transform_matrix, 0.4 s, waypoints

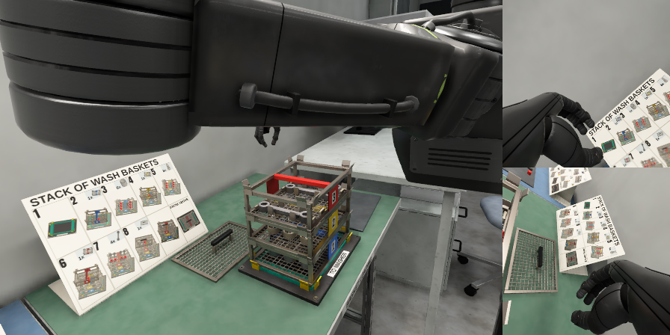R 545 -165 288, 9 -11 -99, 67 74 -2, 15, tips 13 25 105, 20 53 105, 6 53 105, -8 34 55, -18 33 49. L 560 279 435, 37 0 -93, -93 0 -37, 26, tips 13 -20 104, 20 -58 106, 5 -58 105, -8 -34 56, -18 -33 50. Base. Camera 44 579 502, 59 -75 -31, -80 -59 -8
right matrix: -0.737 0.670 0.091 0.545 0.662 0.742 -0.106 -0.165 -0.139 -0.018 -0.990 0.288; gripper: 0.015; thumb: 0.013 0.025 0.105; index: 0.020 0.053 0.105; middle: 0.006 0.053 0.105; ring: -0.008 0.034 0.055; little: -0.018 0.033 0.049
left matrix: 0.003 -0.927 0.375 0.560 -1.000 -0.002 0.001 0.279 0.000 -0.375 -0.927 0.435; gripper: 0.026; thumb: 0.013 -0.020 0.104; index: 0.020 -0.058 0.106; middle: 0.005 -0.058 0.105; ring: -0.008 -0.034 0.056; little: -0.018 -0.033 0.050
base: 0.000 0.000 0.000

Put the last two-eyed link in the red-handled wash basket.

right matrix: -0.300 0.954 0.015 0.629 0.954 0.300 -0.028 -0.271 -0.032 0.006 -0.999 0.207; gripper: 0.016; middle: 0.006 0.054 0.105
left matrix: 0.002 -0.927 0.374 0.560 -1.000 -0.002 0.001 0.279 0.000 -0.374 -0.927 0.435; gripper: 0.025; thumb: 0.013 -0.020 0.105; index: 0.020 -0.058 0.105; little: -0.017 -0.033 0.049
